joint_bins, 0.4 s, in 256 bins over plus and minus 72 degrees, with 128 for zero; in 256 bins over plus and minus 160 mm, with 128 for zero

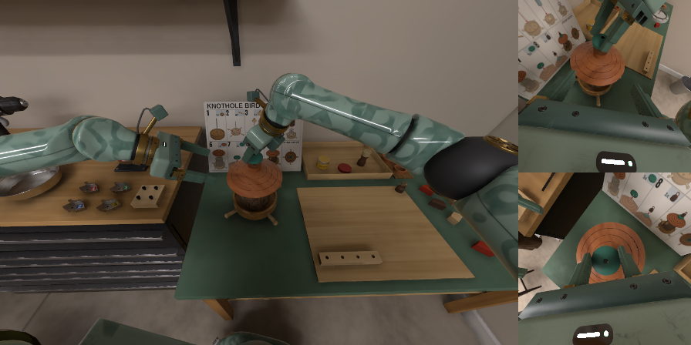R joints 95 5 -81 77 107 -84 -148, 536 108 244, 19 43 -88, 90 -43 -2, 47. L joints 103 80 -100 128 -84 38 -32, 450 207 261, 43 -71 -56, -86 -51 -2, 100. Torso joints 334. Base. Camera 148 15 554, 71 13 -70, 18 -98 0

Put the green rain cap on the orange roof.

125 128 127 127 125 130 126 86 128 128 128 128 128 128 128 231 128 128 128 128
